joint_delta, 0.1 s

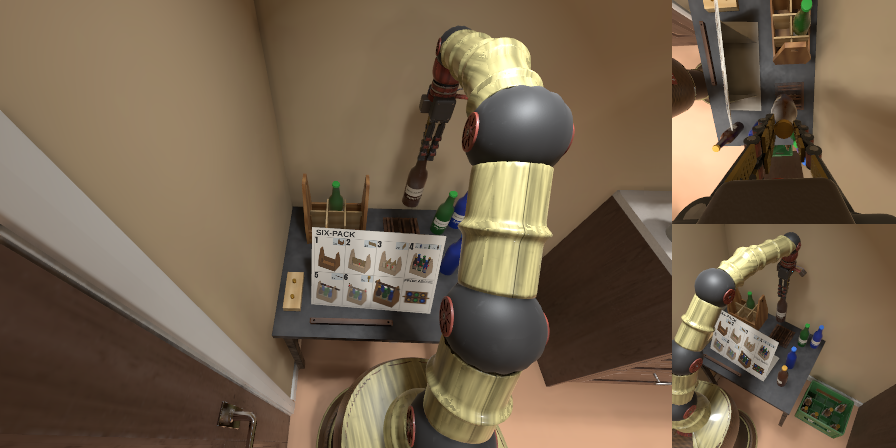R joints 18 28 12 65 0 76 -96, 690 -211 1212, -2 1 -100, 98 -20 -2, 29. Torso joints 280. Base. Camera 54 175 1764, 59 -11 -80, -18 -98 0

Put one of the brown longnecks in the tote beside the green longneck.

R471520471454502550528471
